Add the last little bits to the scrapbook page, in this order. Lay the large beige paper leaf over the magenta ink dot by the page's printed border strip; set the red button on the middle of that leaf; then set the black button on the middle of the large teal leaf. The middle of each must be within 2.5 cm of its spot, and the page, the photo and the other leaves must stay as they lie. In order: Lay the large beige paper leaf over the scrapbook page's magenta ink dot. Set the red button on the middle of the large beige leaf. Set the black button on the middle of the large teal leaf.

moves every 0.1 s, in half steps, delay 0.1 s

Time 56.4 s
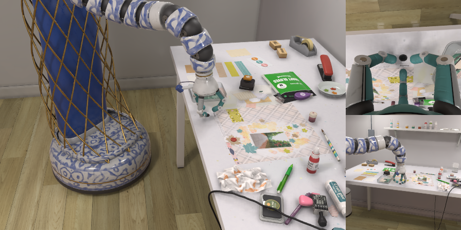C534 R531696544512599501544494590033t500475633i521512633m479512633e475621589

R499520503499502498500
R501512502
R499506503
hold
Ri500501501
hold
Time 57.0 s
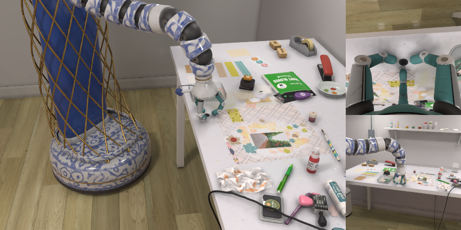C534 R531699543512599500544494589032t500476632i521512632m479512633e474623589

Rt500499501
Ri501501502
Rt500504501i497498501m505498500
hold
Ri497498501m505498500
Rt500503501i497498501m505497500
Ri497498501m504497500
Rt500503501i497498501m505497500
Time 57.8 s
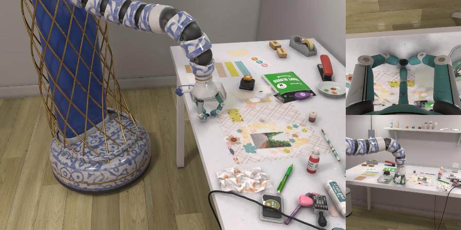C534 R531699543512599500544494589021t500481632i517510632m484509633e474623589

Rt500503501i497498501m505497500
Rt500503501i497498501m505497500
Rt500499500i500500501m501499499
Rt500500499i498499499m503499498
Ri498499498m503499497
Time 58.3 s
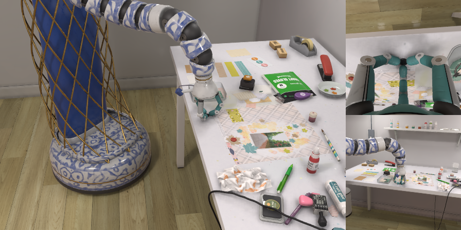C534 R531699544512599500544494590015t500483632i514508632m488507633e474623589

hold
hold
R499492503499504498500
R499480503499510496500
R502458499496518495500
R504440494495524493500m502499499
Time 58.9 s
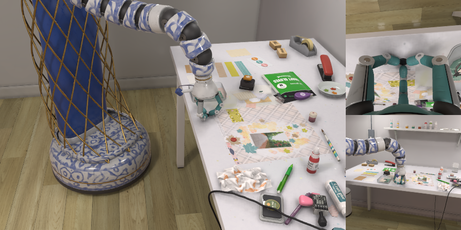C534 R531697543514599499547494588015t500483632i514508631m488507632e474622591

R519432476495528491500
R534428452494528489500
R547436430494528489500
R555446417495526491500
R559454409497526491500
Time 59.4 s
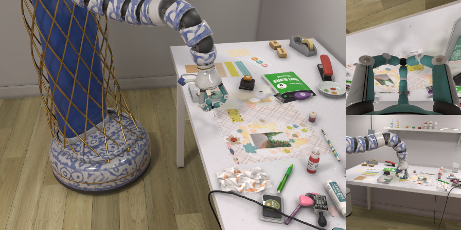C534 R537685535519598493563494578015t500483632i514508631m488507632e477616585

R558462407497524491500e513460393
R559464404496526489500m501499499e521468399
R563466403495526487500e526466406
R564462400496528484500e529454404
R559466404496528484500e531446415
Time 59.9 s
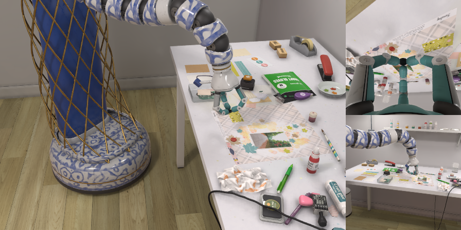C534 R548678517523597487574491567015t500483632i514508631m488506632e480609568

R556466412496530484500e531442432
R546470428496528484500e527446446
R539476442496528484500e522452460
R527482456497522486500e514462469
R518488472499516490500e512472479
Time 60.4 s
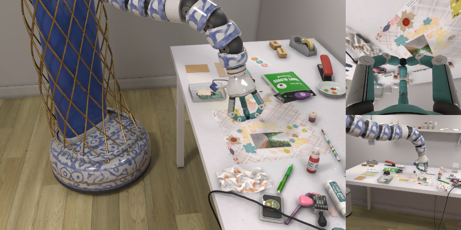C534 R560672498530593480585484549015t500483632i514508631m488506632e486596552

R509492484m501499500e506484487
hold
R500498500499502498500
Rt500502499m502499499
Ri498498500
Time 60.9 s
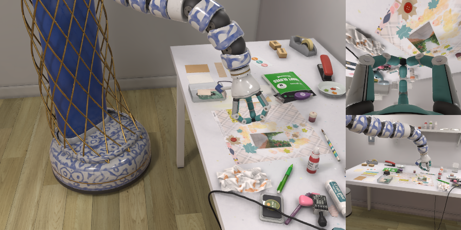C534 R562671495532592478587481545015t500483632i514508631m488506633e487594551

hold
R501502504
R501516504e503510497
R499534503i498499498e503528497
R499554503e504540494
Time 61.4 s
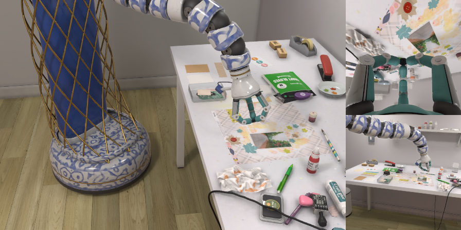C534 R562672495532592477587480545015t500483632i514507633m488506633e487595551

R499558503e504544494
R499552504e502544495
R499548504e503544497
R499546503e502542495
R501546502e502542495
